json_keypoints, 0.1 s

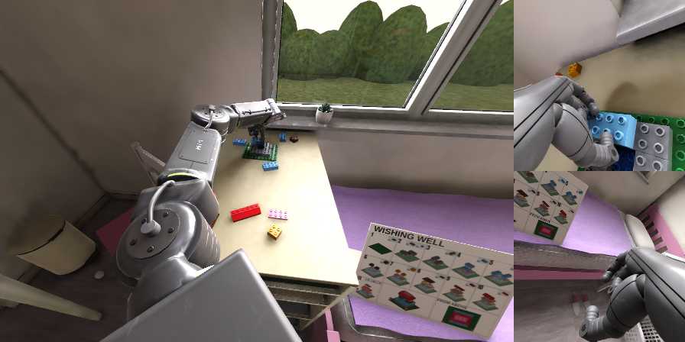R 420 -469 887, 0 0 -100, 99 14 0, 22, tips 14 15 90, 13 63 92, 5 37 62, -8 34 55, -18 33 50. L 524 661 865, 2 1 -100, -1 -100 -1, 17, tips 15 -19 91, 14 -58 92, 5 -38 53, -8 -36 47, -18 -35 43. Base. Head 55 41. Camera 101 69 1299, 43 62 -66, 82 -57 0
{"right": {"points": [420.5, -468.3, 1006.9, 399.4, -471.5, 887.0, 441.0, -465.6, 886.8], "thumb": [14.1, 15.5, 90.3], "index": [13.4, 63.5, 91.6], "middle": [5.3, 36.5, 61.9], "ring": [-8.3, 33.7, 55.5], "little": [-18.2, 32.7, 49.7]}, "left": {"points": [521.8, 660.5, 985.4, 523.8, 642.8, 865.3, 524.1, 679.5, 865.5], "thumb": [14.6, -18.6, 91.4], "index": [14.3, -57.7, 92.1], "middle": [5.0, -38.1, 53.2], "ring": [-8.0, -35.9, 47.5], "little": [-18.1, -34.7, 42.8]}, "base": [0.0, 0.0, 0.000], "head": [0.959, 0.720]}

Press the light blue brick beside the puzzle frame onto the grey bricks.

{"right": {"points": [420.3, -468.4, 1006.9, 399.2, -471.6, 887.0, 441.0, -465.6, 886.9], "thumb": [14.0, 15.4, 90.3], "index": [13.1, 63.5, 91.5], "middle": [5.4, 36.7, 61.4], "ring": [-8.4, 33.7, 55.0], "little": [-18.0, 32.7, 49.4]}, "left": {"points": [521.7, 660.1, 981.6, 524.2, 650.0, 861.5, 524.5, 671.3, 861.6], "thumb": [15.0, -27.2, 87.6], "index": [16.1, -47.4, 87.6], "middle": [5.0, -38.2, 53.1], "ring": [-8.1, -35.7, 47.7], "little": [-17.8, -34.7, 42.8]}}
